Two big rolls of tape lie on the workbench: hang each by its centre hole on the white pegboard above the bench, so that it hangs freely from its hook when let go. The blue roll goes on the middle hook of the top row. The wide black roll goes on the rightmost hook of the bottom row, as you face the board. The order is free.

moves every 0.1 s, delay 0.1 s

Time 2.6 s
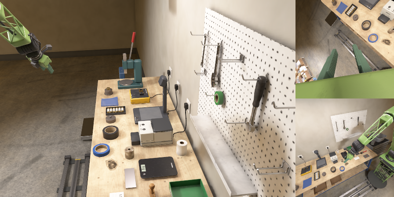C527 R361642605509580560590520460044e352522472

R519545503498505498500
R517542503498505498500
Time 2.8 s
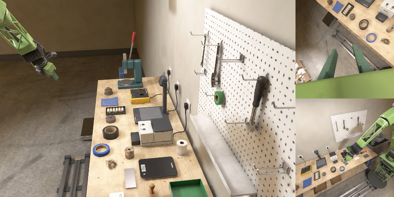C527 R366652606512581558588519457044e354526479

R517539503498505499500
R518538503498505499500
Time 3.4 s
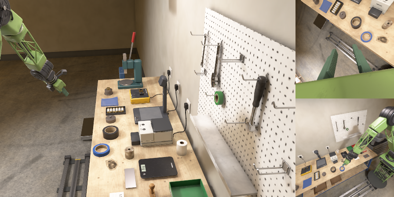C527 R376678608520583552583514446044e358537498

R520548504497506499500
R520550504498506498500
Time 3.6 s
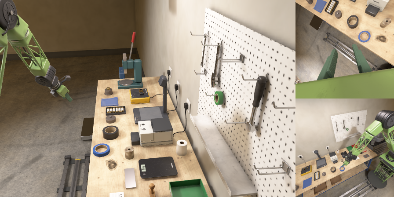C527 R381689609522584550581512442044e360542505

R520551504498506498500
R519551504498506499500
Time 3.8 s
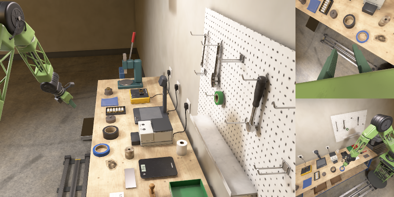C527 R385700610526584547578510439044e362549513

R520551504498506499500
R520551504497506499500
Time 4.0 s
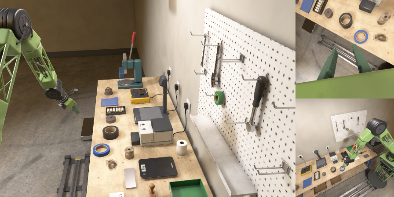C527 R389711611528585545576509435044e364556521

R519550505497506498500
R518551505498505498500
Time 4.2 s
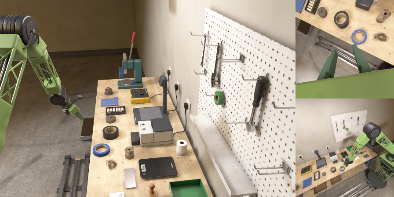C527 R394722612531586541573507431044e367564529

R517551504498505499500
R518551505498505499500
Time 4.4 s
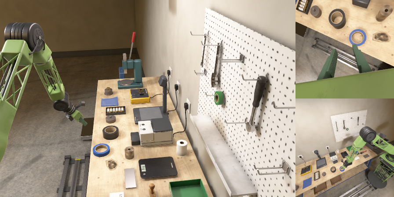C527 R398733613534586539570504429044e369573536

R518551505498505499500
R516551506498505499500
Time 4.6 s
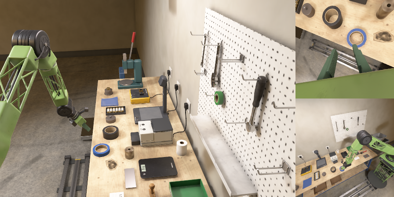C527 R402745614536586536567503426044e371582542

R514550506499504499500
R513547506499503499500
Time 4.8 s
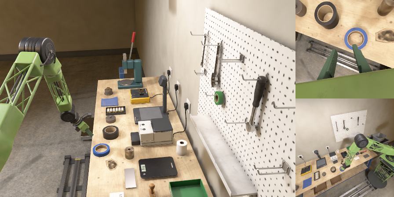C527 R405756615537587533564501424044e374592548

R511540505499502499500
R508532504
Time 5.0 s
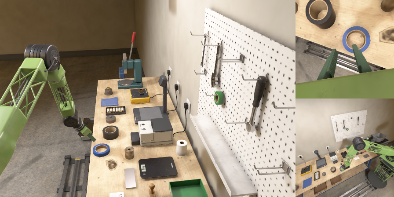C527 R408766616539587531563500422044e376601553

R505522503
R504514502
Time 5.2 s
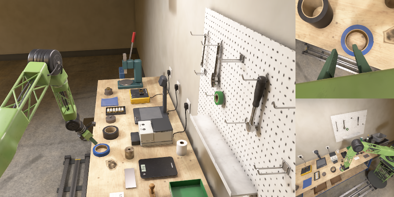C527 R409772617539587531563500422044e377608556

R502507501
hold
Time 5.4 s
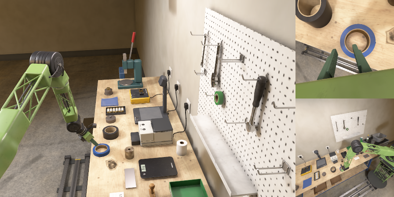C527 R410775617539587531563500422044e378611558

hold
hold
R503507505500501501500
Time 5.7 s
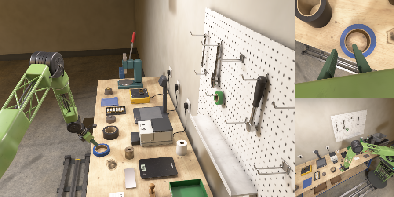C527 R410775618539587531563500422044e378612558

R506515510
R508521510
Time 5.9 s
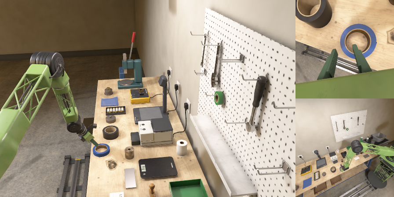C527 R410776618539587531562500422043e379613558

R508520508
R506515506
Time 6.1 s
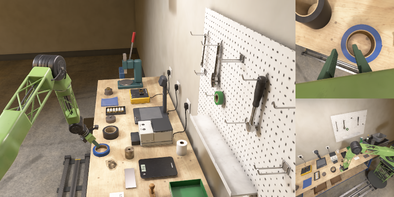C527 R412780621539587531562500421044e380617560

R504510503
R502505502
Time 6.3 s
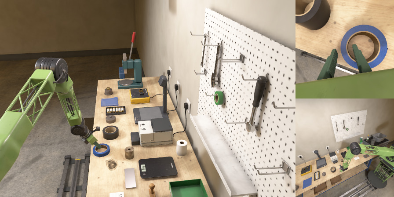C527 R414784622539587531562500421044e381621561

hold
hold
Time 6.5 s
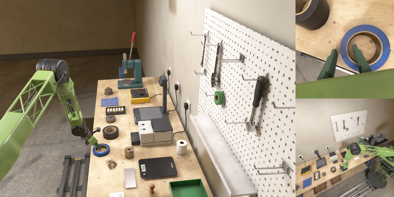C527 R414785622539587531562500422044e382622561

R499499500500500500460
R500499500500500500460
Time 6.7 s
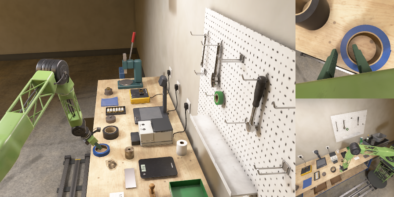C527 R414785623539587531562500422044e382622561

R500500500500500500460
R500500500500500500464
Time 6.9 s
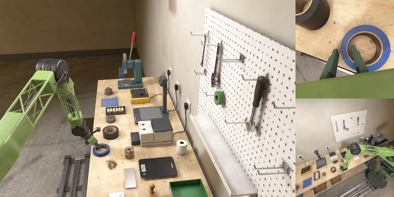C527 R414785623539587531562500422030e382622561

hold
R500500500
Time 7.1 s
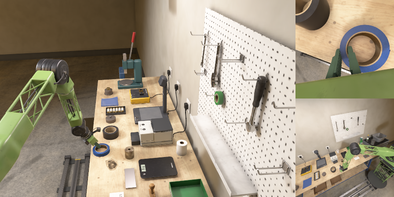C527 R414785623539587531562500422018e382622561

hold
hold
R500486500
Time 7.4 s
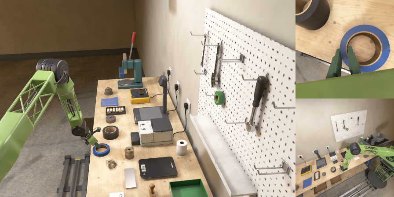C527 R414785623539587531562501422018e382622561

R500470500
R499455500501500498500
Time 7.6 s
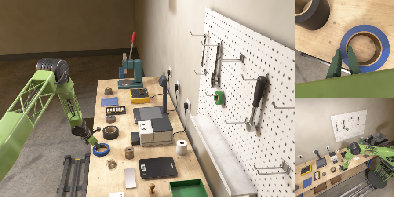C527 R414783623539587531562501422018e382621561

R499449500503500496500
R499445501505499493500
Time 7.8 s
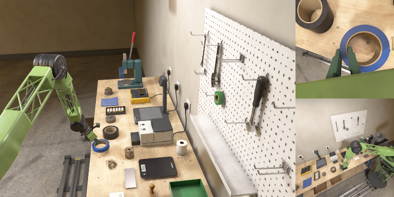C527 R414774623539586532562501422018e381613558

R500442502506499491500
R499442502507499490500
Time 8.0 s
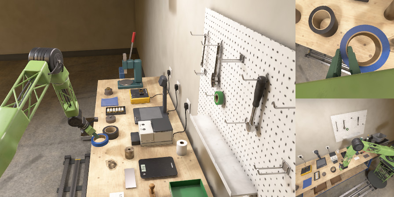C527 R414762623543583535563501422018e378604554

R499443502508499490500
R499442503508499489500
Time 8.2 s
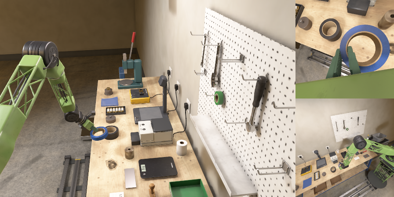C527 R414749623548578540563500423018e375595550

R498442503508499489500
R497442503509499489500
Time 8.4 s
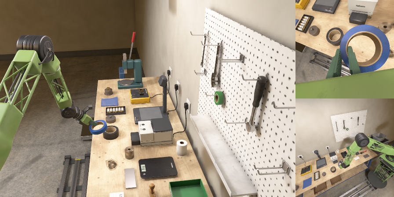C527 R414736624554571545564500423018e372587546

R497441502509499488500
R497441502509498488500
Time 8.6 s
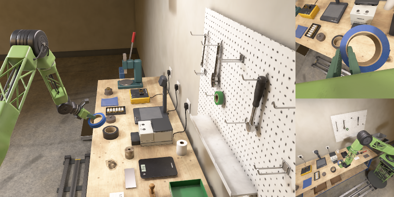C527 R413724625559563550565500424018e369580541

R496441503510498487500
R496441502510499487500
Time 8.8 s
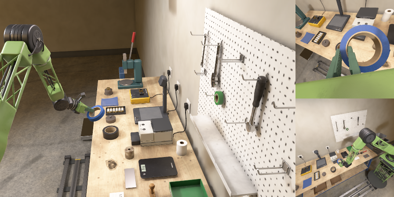C527 R412711625563555555566499425018e366574537

R495441502510499487500
R494440502510498487500
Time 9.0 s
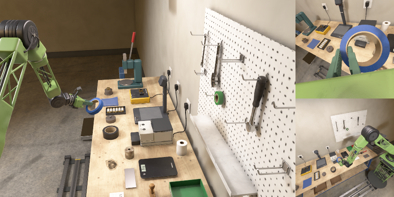C527 R411698625567544559567499425018e363568533

R495440502510498487500
R495440502510498487500
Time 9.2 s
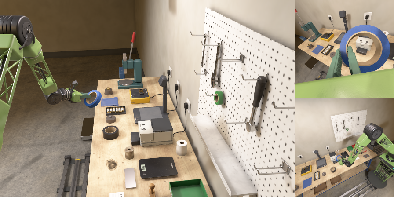C527 R410685626570533563568498426018e361563529

R494440501511499487500
R493441501511499487500
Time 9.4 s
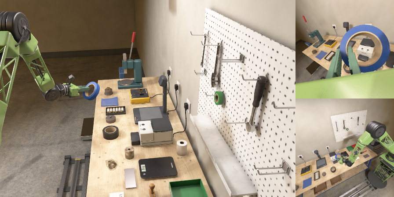C527 R409672626572521566568497427018e359559525

R492440502510498487500
R492440501510498488500
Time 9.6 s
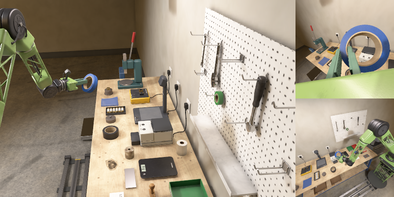C527 R407659626573509568569496427018e358555521

R492440500510498488500
R491441500509499488500
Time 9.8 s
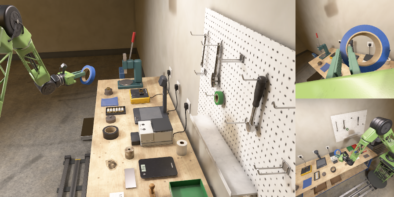C527 R405645627572498570569496428018e357552517

R491441501509499488500
R491441500509498489500
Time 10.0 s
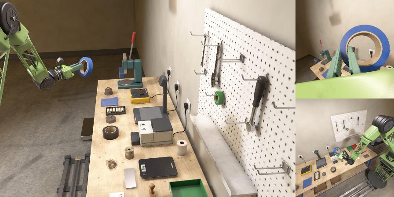C527 R403633627570487570570494429018e356548513

R491441500509498489500
R491442499508499490500
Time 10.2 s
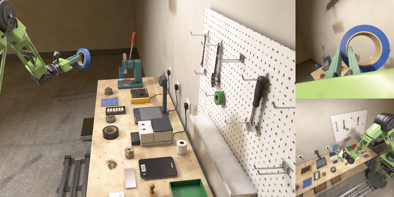C527 R401620627568476569570493429018e355545509

R490443500508499490500
R490445499507499491500
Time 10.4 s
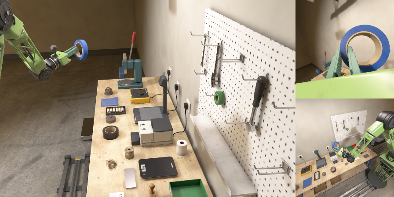C527 R399607627565467568570492429018e355542506

R491450500505499493500
R493463500503499496500
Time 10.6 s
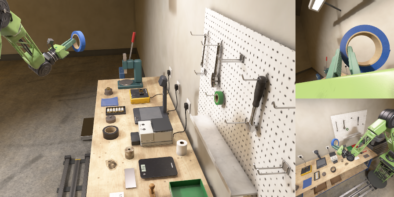C527 R397595626563459567570492429018e354539502

R496477500
R499489501
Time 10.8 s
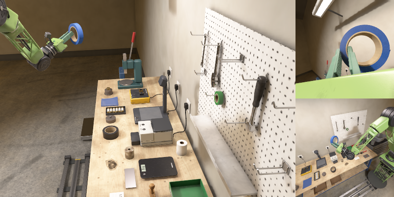C527 R396586626561456566570491429018e354537499

hold
hold
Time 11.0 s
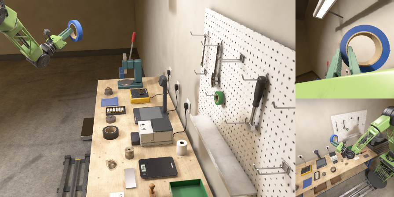C527 R395583626561455566570491429018e354536497

R500501500
hold
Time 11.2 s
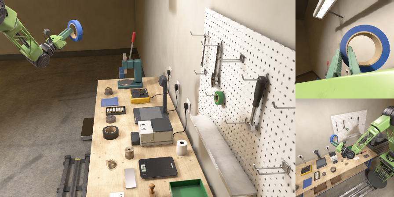C527 R395583627561456566570491430018e354536497

hold
B498500497
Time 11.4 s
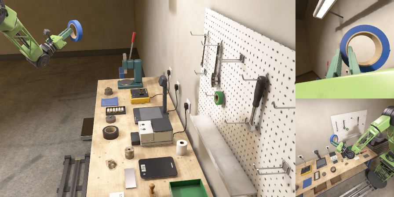C527 R395583626561456566570491430018e354536497

B493500488
B486500476
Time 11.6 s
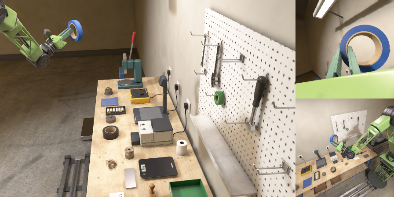C527 R396583626561456566570491429018e354536497

B478500463
B470499452
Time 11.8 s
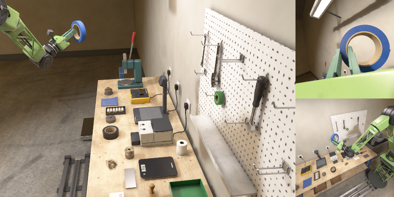C527 R404584622563456564568491427018e358536494

B464498442
B460496434
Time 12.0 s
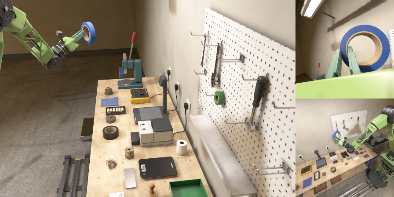C527 R421584612567456559562491422018e367536487

B457493428
B455491425
